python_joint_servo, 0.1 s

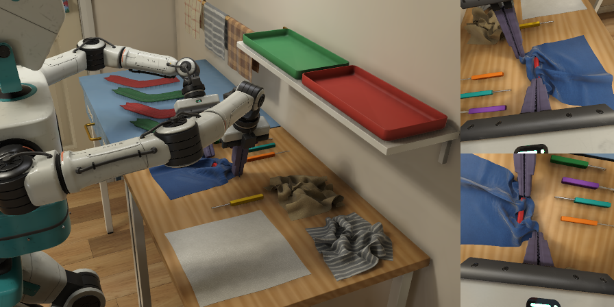R joints 98 9 -102 51 -66 77 -50, 595 -19 797, 0 26 -97, 100 0 0, 2. L joints 92 39 -97 77 -52 63 -63, 554 88 804, 0 -64 -77, -100 0 0, 2. Torso joints 198. Base. Camera 96 -1138 1554, 34 80 -50, 92 -39 0
right.servo_j([1.707, 0.154, -1.778, 0.897, -1.151, 1.339, -0.873])
right.gripper.move(0.002)
left.servo_j([1.603, 0.677, -1.690, 1.336, -0.912, 1.092, -1.094])
left.gripper.move(0.002)
torso.move(0.198)
base.move(0.000, 0.000, 0.000)

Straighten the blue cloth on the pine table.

right.servo_j([1.714, 0.171, -1.779, 0.927, -1.152, 1.336, -0.861])
right.gripper.move(0.000)
left.servo_j([1.605, 0.674, -1.690, 1.331, -0.912, 1.094, -1.094])
left.gripper.move(0.000)
